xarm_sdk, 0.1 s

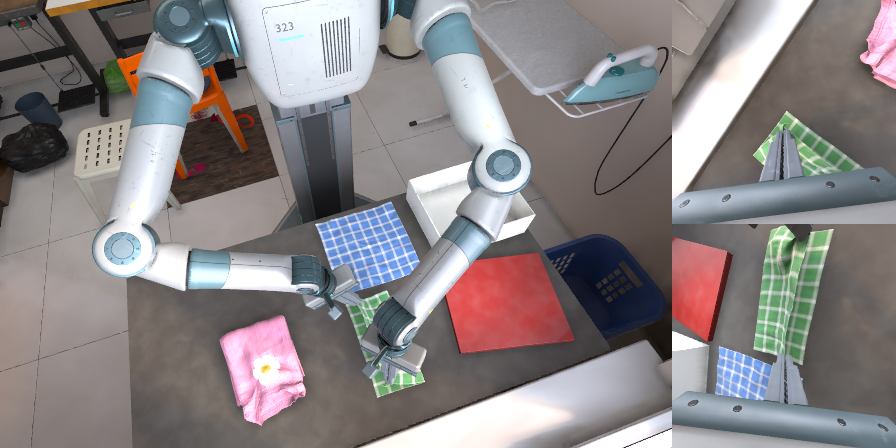R 486 -44 54, -2 41 -91, 7 -91 -41, 2. L 694 -21 55, 18 -7 -98, -70 -71 -8, 2. Base. Camera 865 -131 1048, -53 9 -85, 27 96 -7
right.set_servo_cartesian([486.3, -43.7, 53.7, -156.0, -0.6, 3.8])
right.set_gripper_position(10)
left.set_servo_cartesian([694.3, -20.7, 55.4, -175.5, -10.1, -45.2])
left.set_gripper_position(12)
base.move(0.0, 0.0, 0.0)

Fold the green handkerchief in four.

right.set_servo_cartesian([482.5, -50.2, 38.6, -151.3, 0.1, 4.3])
right.set_gripper_position(2)
left.set_servo_cartesian([698.6, -25.7, 41.1, -174.6, -10.6, -44.6])
left.set_gripper_position(23)
